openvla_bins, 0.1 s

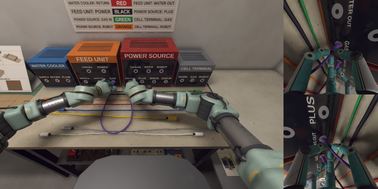R -73 -45 720, -25 -21 95, -35 93 11, 11, tips 0 -19 146, 10 5 146, -9 5 146. L -182 -46 720, 25 -21 95, -36 -93 -11, 10, tips 0 18 146, 10 -6 145, -8 -5 145. Base. Head 0 45. Camera 526, 0 -71 -71

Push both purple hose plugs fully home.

128 128 128 128 128 128 0 128 130 127 125 126 126 130 126 126 128 128 128 128 128 128 0 128 127 128 128 128 128 128 128 128 128 128 128 128 128
